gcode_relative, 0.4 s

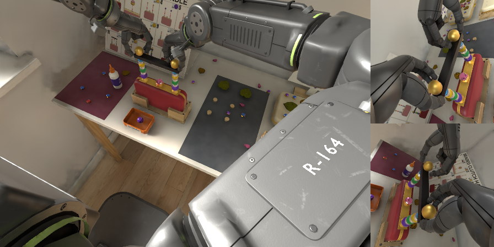R 531 -32 255, 0 0 -100, 45 89 0, 33, tips 13 17 105, 20 62 105, 5 62 105, -8 34 55, -18 33 50. L 530 89 254, 0 0 -100, -78 62 0, 33, tips 13 -17 104, 20 -62 105, 5 -62 105, -8 -34 56, -18 -33 50. Base. Camera 149 -220 644, 47 17 -87, 41 -91 4

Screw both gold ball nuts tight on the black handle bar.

T1 G91 G1 X0.5 Y-0.2 Z0.0 A-0.6 B0.1 C-1.1 S18.2
T1 M100 (thumb) -0.1 8.0 0.0
T1 M100 (index) 0.0 -9.0 0.9
T1 M100 (middle) 0.0 -8.1 0.9
T2 G91 G1 X0.4 Y0.0 Z0.4 A-0.1 B-0.5 C-0.5 S20.1
T2 M100 (thumb) 0.0 -7.0 0.0
T2 M100 (index) 0.0 6.2 0.0
T2 M100 (middle) 0.0 8.0 0.0
